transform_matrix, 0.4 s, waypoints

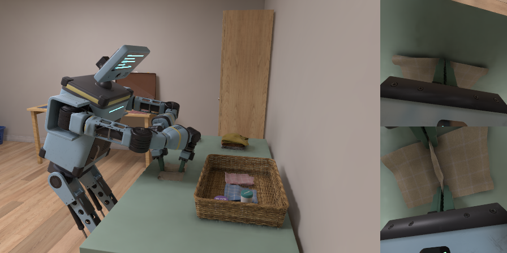R 515 6 18, -28 -1 -96, -1 100 -1, 3. L 412 2 16, 19 -1 -98, 1 100 -1, 3. Base. Camera 821 -1345 622, -18 95 -25, 98 19 1
right matrix: -0.960 -0.005 -0.280 0.515 -0.003 1.000 -0.008 0.006 0.280 -0.007 -0.960 0.018; gripper: 0.003
left matrix: -0.982 0.010 0.186 0.412 0.008 1.000 -0.012 0.002 -0.187 -0.010 -0.982 0.016; gripper: 0.003
base: 0.000 0.000 0.000

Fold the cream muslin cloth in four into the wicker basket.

right matrix: -0.960 -0.001 -0.278 0.515 0.001 1.000 -0.007 0.006 0.278 -0.007 -0.960 0.033; gripper: 0.001
left matrix: -0.982 0.014 0.188 0.412 0.013 1.000 -0.007 0.002 -0.188 -0.004 -0.982 0.031; gripper: 0.001
